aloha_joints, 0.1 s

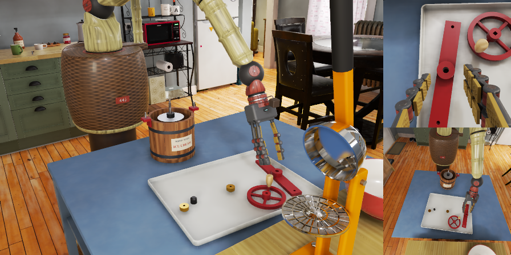R joints -23 69 3 72 -47 16 -111, 819 269 921, 45 -3 -89, -5 -100 0, 54. Torso joints 450. Base. Camera 1517 -452 1435, -79 48 -38, 53 85 -3
[-0.394, 1.211, 0.060, 1.248, -0.816, 0.273, -1.942, 0.41, 0.450, 0.000, 0.000, 0.000]

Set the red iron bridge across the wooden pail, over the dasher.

[-0.395, 1.216, 0.060, 1.238, -0.823, 0.270, -1.935, 0.41, 0.450, 0.000, 0.000, 0.000]
